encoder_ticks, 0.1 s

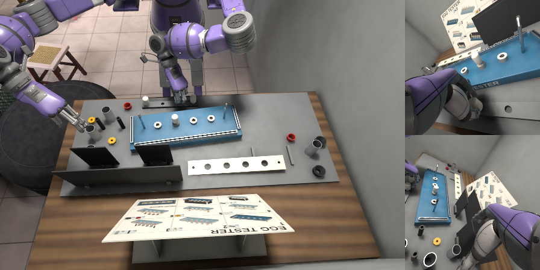R joints 114 55 -67 67 106 -81 -46, 593 -317 233, 0 0 -100, 53 85 0, 96, tips 15 -12 123, 23 106 124, 6 106 125, -10 40 66. L joints 120 9 -111 123 59 -103 147, 389 -3 62, 0 0 -100, -87 -50 0, 19, tips 15 -29 124, 24 -64 125, 6 -64 125, -10 -41 61. Torso joints 410. Base. Camera 989 58 797, -49 4 -87, 6 100 1
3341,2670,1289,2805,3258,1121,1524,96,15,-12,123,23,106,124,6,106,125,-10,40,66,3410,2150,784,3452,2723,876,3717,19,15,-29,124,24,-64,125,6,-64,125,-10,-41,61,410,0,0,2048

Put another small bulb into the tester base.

3340,2670,1289,2806,3258,1121,1524,96,15,-12,123,23,106,124,6,106,125,-10,40,66,3415,2152,792,3456,2730,872,3714,4,15,-33,123,23,-61,124,7,-62,125,-10,-40,62,410,0,0,2048
